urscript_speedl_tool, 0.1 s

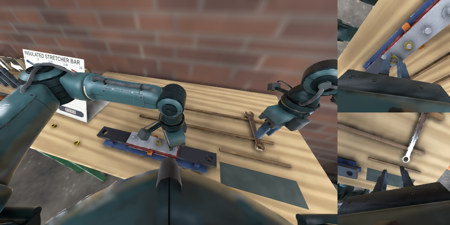R 330 329 220, 0 100 0, 97 0 25, 34. L 8 378 203, 0 100 0, -31 0 95, 18. Base. Head 0 46. Camera 456, 0 72 70, 100 0 0

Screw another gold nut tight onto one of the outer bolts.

speedl(in_tool([0.000, 0.000, 0.000, 0.00, 0.00, 0.00]), a=5) # right
rq_move(176) # right
speedl(in_tool([-0.009, -0.002, 0.001, -0.02, -0.01, 0.41]), a=5) # left
rq_move(179) # left
set_base([0.000, 0.000, 0.00])
set_head([0.00, 0.00])
